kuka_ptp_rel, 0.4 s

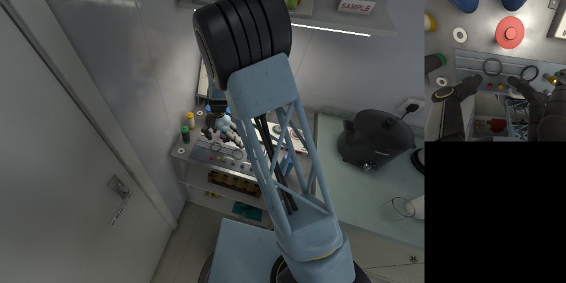R joints -49 40 -20 109 22 35 104, 585 346 897, 0 -1 -100, 2 -100 1, 52, tips 0 -39 176, 30 125 157, 0 37 178, -30 125 157. Torso joints 532. Base. Camera 11 222 1674, 57 15 -81, 26 -97 0

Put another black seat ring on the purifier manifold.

PTP_REL {A1 0.52, A2 1.74, A3 0.93, A4 -0.06, A5 0.83, A6 -1.75, A7 -0.50}
GRIP(52.7)
